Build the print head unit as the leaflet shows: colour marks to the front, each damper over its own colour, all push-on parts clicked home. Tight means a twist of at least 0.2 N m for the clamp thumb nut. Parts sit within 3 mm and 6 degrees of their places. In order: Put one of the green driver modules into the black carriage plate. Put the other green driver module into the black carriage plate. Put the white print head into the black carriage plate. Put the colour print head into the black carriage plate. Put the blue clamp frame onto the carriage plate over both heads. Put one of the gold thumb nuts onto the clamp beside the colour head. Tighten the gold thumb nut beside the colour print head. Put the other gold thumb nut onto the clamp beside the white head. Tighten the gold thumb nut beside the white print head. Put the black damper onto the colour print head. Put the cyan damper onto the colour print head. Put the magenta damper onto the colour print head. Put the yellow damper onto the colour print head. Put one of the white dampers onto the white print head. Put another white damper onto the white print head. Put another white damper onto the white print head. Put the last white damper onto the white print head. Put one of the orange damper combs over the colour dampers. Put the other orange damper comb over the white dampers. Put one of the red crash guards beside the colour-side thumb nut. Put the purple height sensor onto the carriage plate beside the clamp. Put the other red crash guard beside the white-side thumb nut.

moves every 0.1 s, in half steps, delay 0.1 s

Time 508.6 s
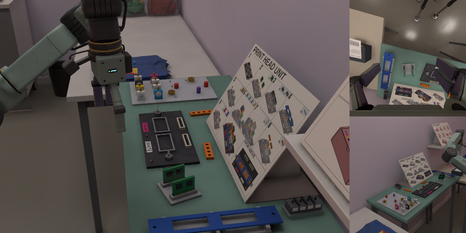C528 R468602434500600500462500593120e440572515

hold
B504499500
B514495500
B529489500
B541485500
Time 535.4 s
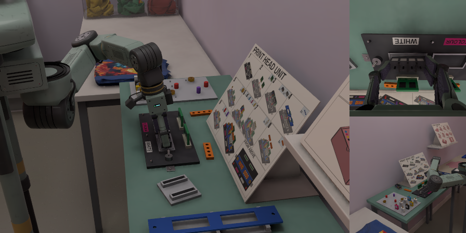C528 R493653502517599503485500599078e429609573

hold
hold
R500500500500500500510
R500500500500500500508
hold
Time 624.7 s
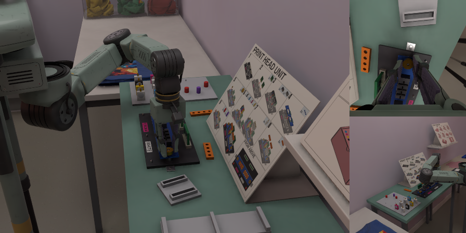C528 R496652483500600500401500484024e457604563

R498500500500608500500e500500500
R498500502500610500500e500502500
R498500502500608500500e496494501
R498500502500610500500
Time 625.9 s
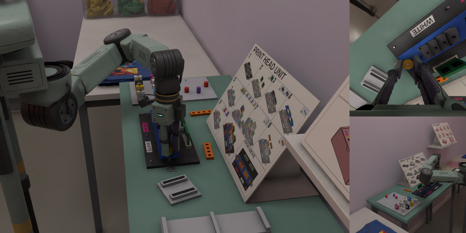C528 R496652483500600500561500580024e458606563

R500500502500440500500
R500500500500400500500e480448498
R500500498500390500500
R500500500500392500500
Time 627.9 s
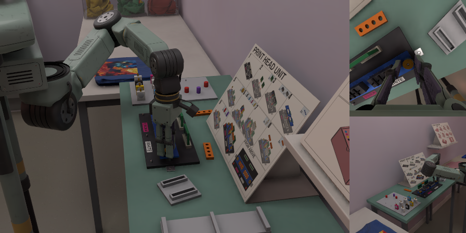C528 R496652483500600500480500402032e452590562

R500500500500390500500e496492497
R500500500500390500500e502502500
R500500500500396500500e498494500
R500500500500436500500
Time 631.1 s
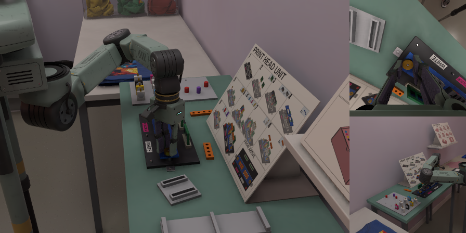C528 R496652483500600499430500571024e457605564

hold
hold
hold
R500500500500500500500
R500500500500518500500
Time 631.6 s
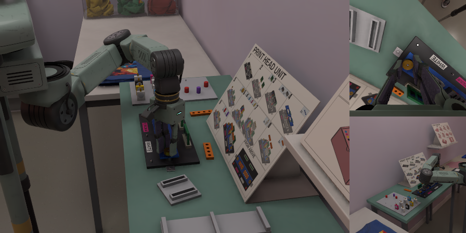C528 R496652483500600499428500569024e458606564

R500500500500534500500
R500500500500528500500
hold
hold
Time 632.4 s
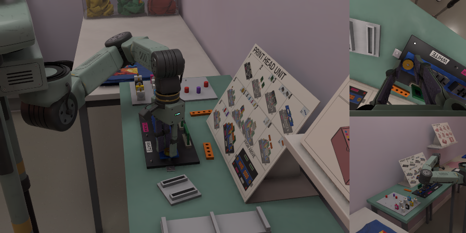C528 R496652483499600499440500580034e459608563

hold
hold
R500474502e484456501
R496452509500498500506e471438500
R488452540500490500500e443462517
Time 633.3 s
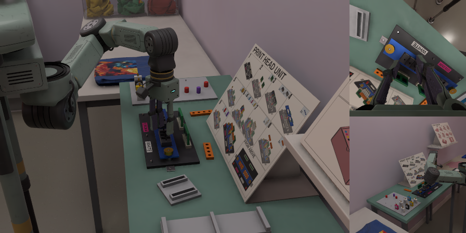C528 R491642503500600499427501569040e432598570

R473496613502470500500e374488505
R472494615502470500500e386496499
R473496611502472500500e403504494
R473498613502472500500e406486483
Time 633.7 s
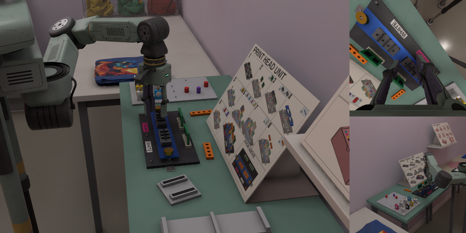C528 R486641527501600499414501551040e408598570

R473496613502470500500e414486480
R473494613502470500500e432494482
R473496613500470500500
R473496613502470500500
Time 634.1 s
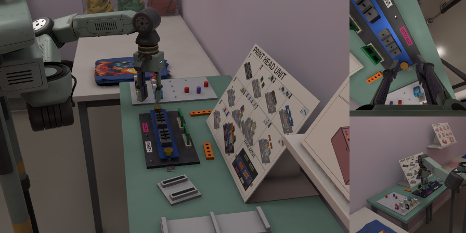C528 R480641550501600499405501531040e392597567

R473496613502470500500
R473496611502472500500
R475498611502472500500e483496492
R475498611502472502500e487468485
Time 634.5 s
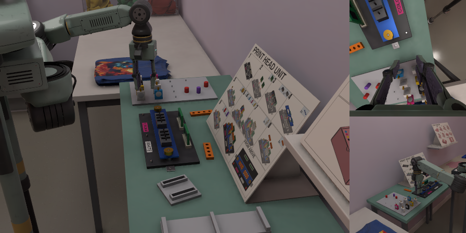C528 R474640574501600499401501510040e386598565

R476496609502472500500e495466487
R473494613502470500500
R477498603502472500500
R484512580502480500500
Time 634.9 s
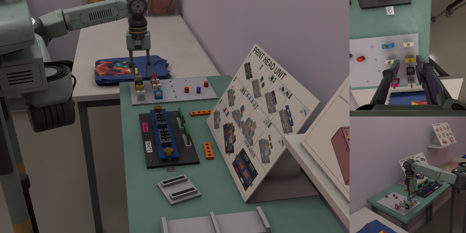C528 R468639598500600499401500489040e386594564

R492524547502488500500
R498520520
hold
hold
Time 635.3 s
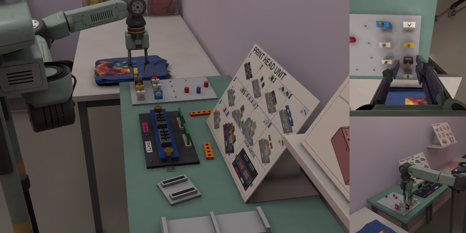C528 R467642604500600499401500484040e387596565

hold
hold
hold
R498522498
R498542498502502500500
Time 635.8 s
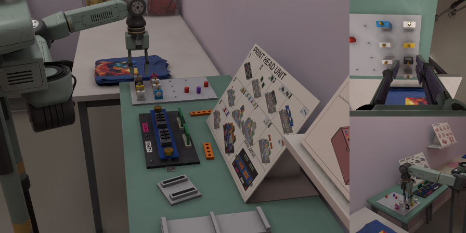C528 R467643604500600500401500484040e387597565

R498552500
R498546500500502500480
R500530500
hold
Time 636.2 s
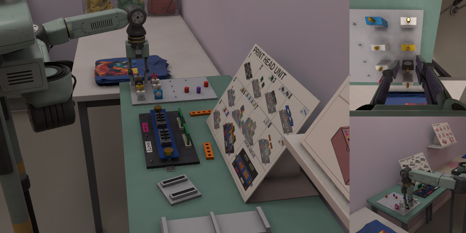C528 R467653604500600500401500486036e385601565

R500502500
hold
hold
R500476500
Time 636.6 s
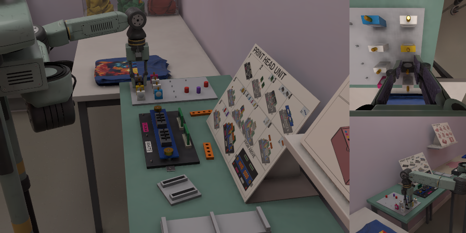C528 R467653604500600500401500486029e385602565

R501452496
R505434487
R510432473
R517444446
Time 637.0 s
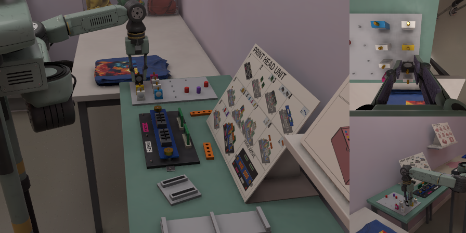C528 R467643602500600500401500485028e386596564

R524464423
R529482408
R531494400
R534500395
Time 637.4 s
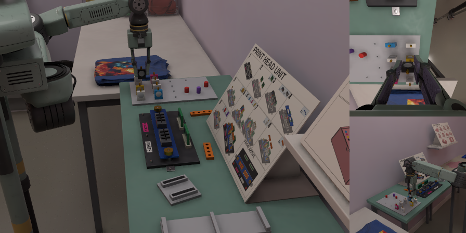C528 R472636585500600501401500485028e386591563

R534502395
R534502395e521476498
R532500394
R534500395
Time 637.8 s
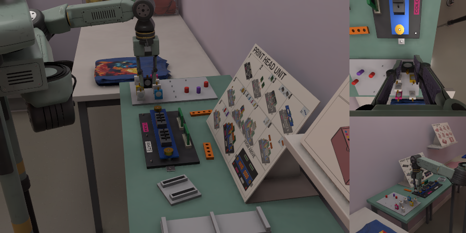C528 R479636563500600501401500485028e390586562

R533502399498498500500e545508517
R533502399e553512521
R532504402
R522516431
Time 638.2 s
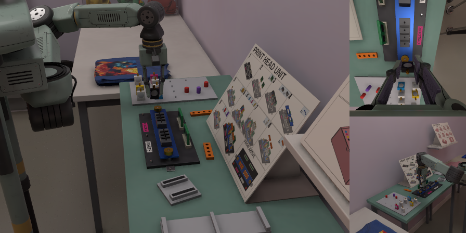C528 R486636541500600501401500485028e401585565

R511530466
R504526491
hold
R500502498
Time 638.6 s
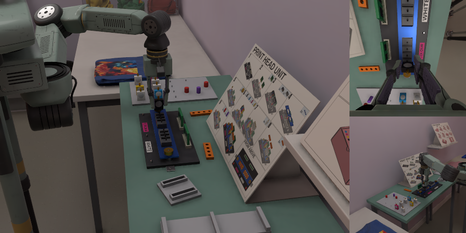C528 R488641534500600500401500485028e404586566

hold
hold
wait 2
R502504500
R504508501
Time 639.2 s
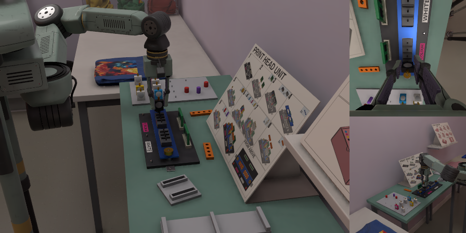C528 R488641534500600500401500485028e404586566

R502510500
R500510500500500498500
R500510500
R500510500
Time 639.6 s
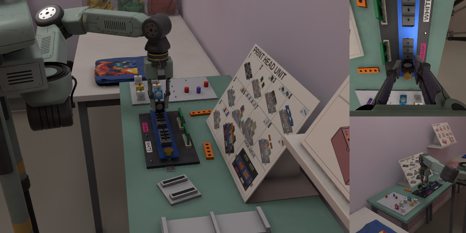C528 R489643534501600500401501485028e404587566

R500512500
R500512500
R500512500
R500516500
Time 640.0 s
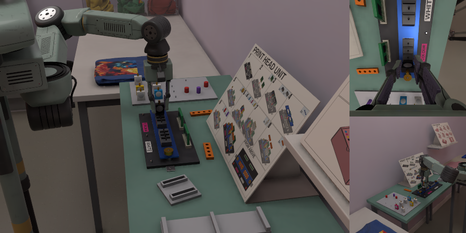C528 R489645534501600501401501485028e404587566

R500522502
R500522500
R502502500
hold
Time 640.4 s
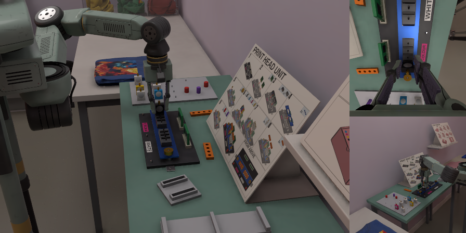C528 R489645534501600501401501485028e404588566

R500502500
hold
hold
hold
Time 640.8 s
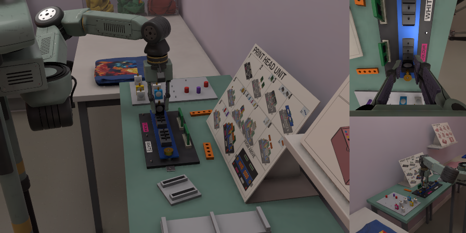C528 R489645534501600501401501485028e404588566

R500502500500500500510
R500502500500500500508
hold
hold
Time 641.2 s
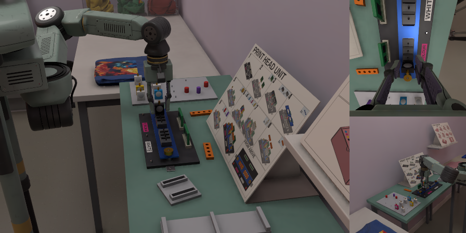C528 R489645534501600501401501485037e404588567

hold
hold
R500478500
R500456502500500500503
R496448509
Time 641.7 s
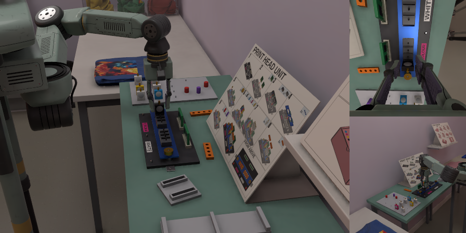C528 R489641534501600501401501485038e404586566

R495454524
R495476556500500502500
R494498587
R496510601
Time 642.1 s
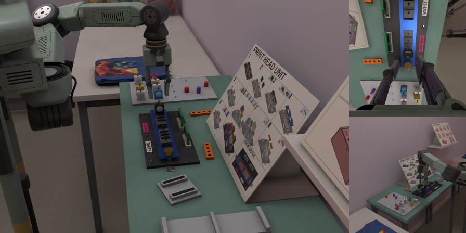C528 R488635545500600500401500485040e400587566

R496510601
R496510601
R496510599e493512503
R496512601
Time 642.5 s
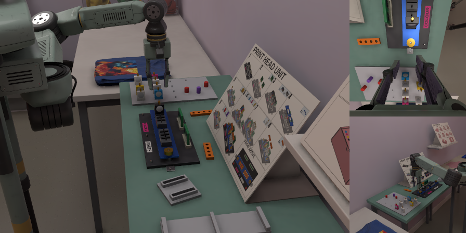C528 R487637566500600500401500485040e398592567

R495512593
R497522565
R499528535
R502522513
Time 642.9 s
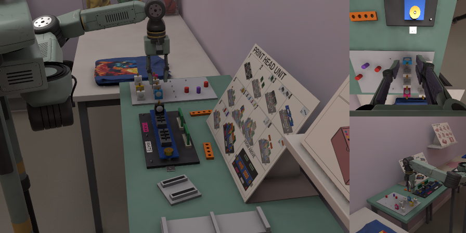C528 R486641581500600500401500485040e398596568

hold
hold
R500500500500500500500
R500504500
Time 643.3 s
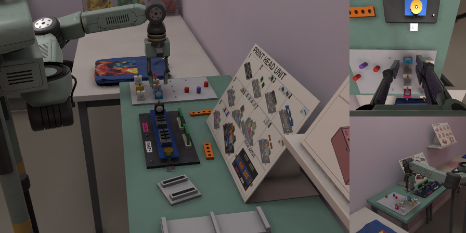C528 R486642581500600500401500485040e398596568

R500522500
R500542498
R500552500
R500546500500502500480
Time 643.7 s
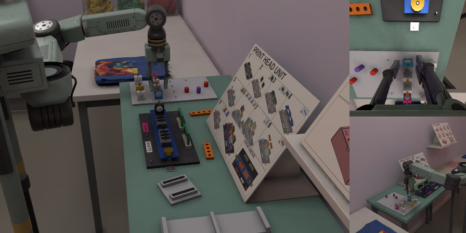C528 R486649581500600500401500485040e397599569

R500530500
R500512500500500500500
hold
hold
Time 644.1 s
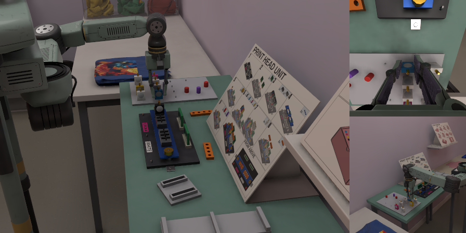C528 R486653581500600500401500485029e397601569

hold
hold
R500474500
R501448494
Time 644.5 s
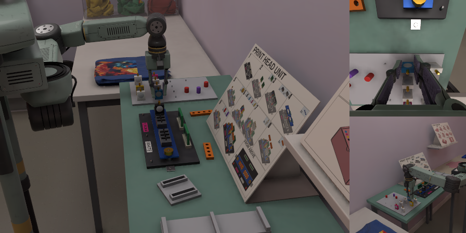C528 R486652581500600500401500485028e397601569

R501434474
R503440447
R506450420
R508460402
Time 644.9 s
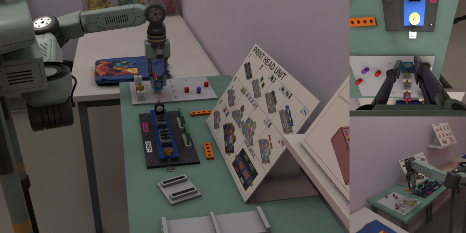C528 R487639571500600500401500485028e398593567

R508466393
R506468391
R508470393
R508472393e525460489
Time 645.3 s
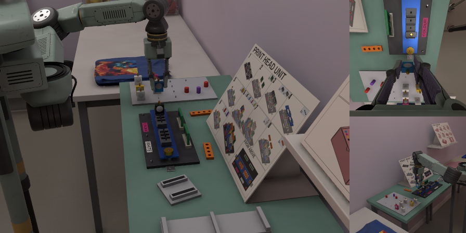C528 R488632548500600501401500485028e401586565

R508484400e530470492
R506500409e541508510
R504528442e533532519
R503548474
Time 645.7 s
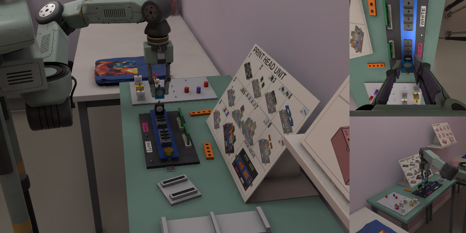C528 R489632530500600501401500485028e408586566

R501552496
R500542498
R500526500
R500510500
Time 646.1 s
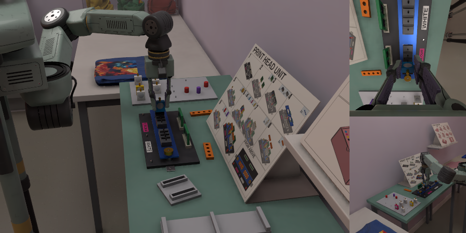C528 R490641529500600500401500485028e408590568

hold
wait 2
R500502500
R500504500
R500508500
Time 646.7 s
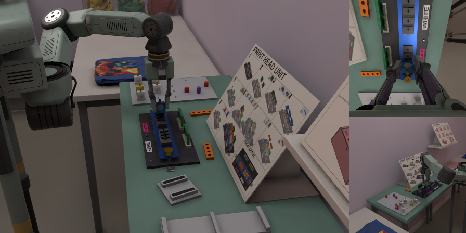C528 R489641529500600500401500485028e408590568

R500510500
R500510500
R500510500
R500510500
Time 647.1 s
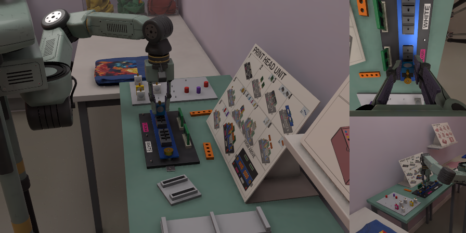C528 R490643529500600500401500485028e408591568

R500512500
R500512500502500500500
R500512500
R500518500
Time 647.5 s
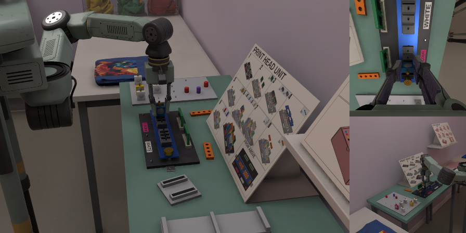C528 R490645529500600501401500485028e409591568

R500522500
R500522500
R500502500
hold
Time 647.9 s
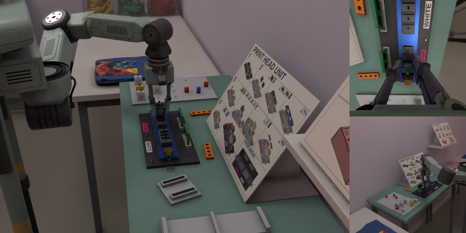C528 R489645529500600501401500485028e409591568

hold
R500502500
hold
hold
R500502500500500500510
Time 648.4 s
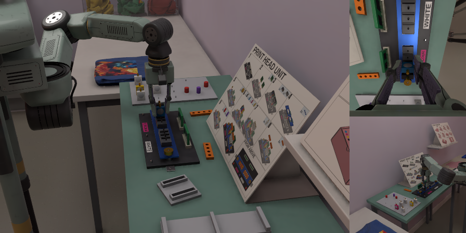C528 R489645529500600500401500485028e409591568

R500502500500500500508
hold
hold
hold
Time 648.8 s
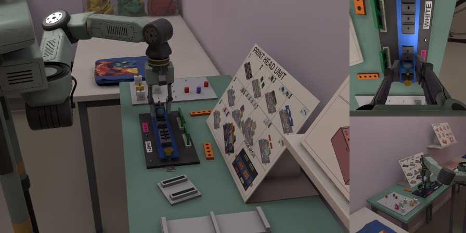C528 R489645529500600500401500485037e408591569

hold
R500476500
R500452502500500500503
R498438510
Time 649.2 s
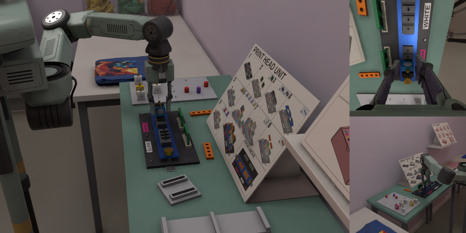C528 R489640529500600501401500485037e408589568

R498440522
R495456552
R491480582
R490498600
